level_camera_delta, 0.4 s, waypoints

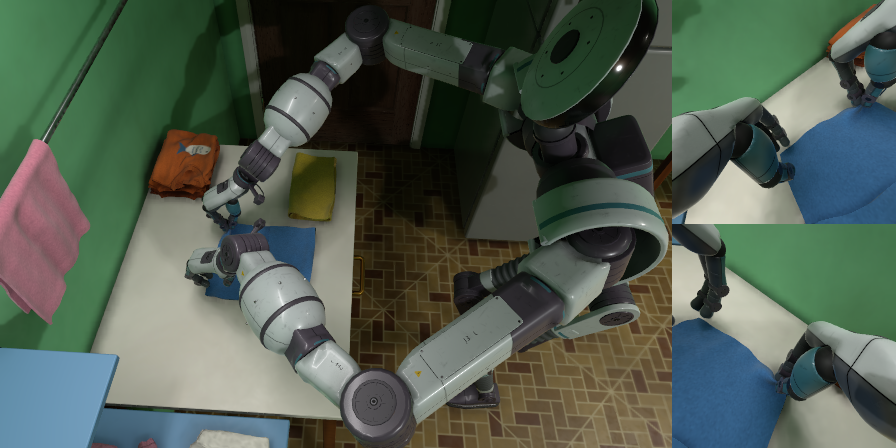R -296 1146 828, -1 100 -5, -100 -1 -6, 0, tips 20 45 154, 29 59 154, 6 60 155. L -291 1123 638, 0 100 6, 98 1 -21, 31, tips 21 -32 153, 30 -83 154, 6 -84 155. Base. Camera 1963, 1 81 59, 100 -1 0

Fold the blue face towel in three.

R499502500500500502501t504532488i500484493m501492495 L499502499500500500501t500500500i500500500m500501500 B500500500
